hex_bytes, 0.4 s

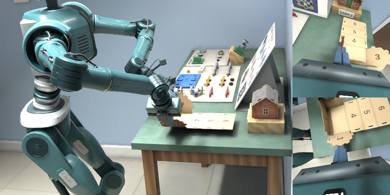R 25 597 1338, 17 82 54, 96 -1 -28, 0. L 61 589 1520, 73 65 -22, -28 -2 -96, 2. Base. Camera 1476, -3 35 94, 100 10 0

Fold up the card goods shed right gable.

91176189B800800800FFD800800800800800800FFF800800800
